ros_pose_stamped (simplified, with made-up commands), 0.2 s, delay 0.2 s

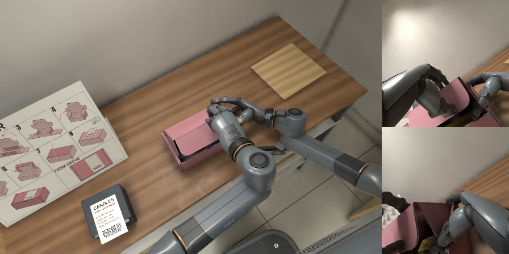R 548 -32 74, 9 98 -18, 100 -9 0, 96, tips 19 -14 121, 30 111 121, 6 116 123, -13 40 66. L 499 5 152, 57 2 -82, -82 -6 -57, 50, tips 17 -12 124, 26 -78 125, 6 -78 125, -13 -40 67. Base. Camera 158 202 858, 46 -15 -88, -43 -90 -7
right_pose: {position: {x: 0.5483, y: -0.0319, z: 0.0736}, orientation: {x: -0.567, y: -0.518, z: -0.473, w: 0.432}}
right_gripper: {position: 0.0960}
right_thumb: {thumb_x: 0.0188, thumb_y: -0.0138, thumb_z: 0.1213}
right_index: {index_x: 0.0296, index_y: 0.1111, index_z: 0.1211}
right_middle: {middle_x: 0.0056, middle_y: 0.1157, middle_z: 0.1227}
right_ring: {ring_x: -0.0131, ring_y: 0.0403, ring_z: 0.0664}
left_pose: {position: {x: 0.4990, y: 0.0047, z: 0.1516}, orientation: {x: -0.696, y: 0.654, z: -0.208, w: 0.211}}
left_gripper: {position: 0.0499}
left_thumb: {thumb_x: 0.0167, thumb_y: -0.0115, thumb_z: 0.1237}
left_index: {index_x: 0.0264, index_y: -0.0779, index_z: 0.1248}
left_middle: {middle_x: 0.0056, middle_y: -0.0779, middle_z: 0.1247}
left_ring: {ring_x: -0.0131, ring_y: -0.0404, ring_z: 0.0668}
base: {forward: 0.0000, left: 0.0000, turn_left: 0.000}

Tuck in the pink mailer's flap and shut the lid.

right_pose: {position: {x: 0.5469, y: -0.0311, z: 0.0725}, orientation: {x: -0.565, y: -0.519, z: -0.473, w: 0.433}}
right_gripper: {position: 0.0938}
right_thumb: {thumb_x: 0.0159, thumb_y: -0.0163, thumb_z: 0.1203}
right_index: {index_x: 0.0292, index_y: 0.1066, index_z: 0.1232}
right_middle: {middle_x: 0.0056, middle_y: 0.1004, middle_z: 0.1255}
right_ring: {ring_x: -0.0132, ring_y: 0.0402, ring_z: 0.0663}
left_pose: {position: {x: 0.5157, y: 0.0047, z: 0.1388}, orientation: {x: -0.701, y: 0.659, z: -0.190, w: 0.194}}
left_gripper: {position: 0.0449}
left_thumb: {thumb_x: 0.0168, thumb_y: -0.0160, thumb_z: 0.1237}
left_index: {index_x: 0.0262, index_y: -0.0783, index_z: 0.1248}
left_middle: {middle_x: 0.0056, middle_y: -0.0777, middle_z: 0.1247}
left_ring: {ring_x: -0.0132, ring_y: -0.0404, ring_z: 0.0663}
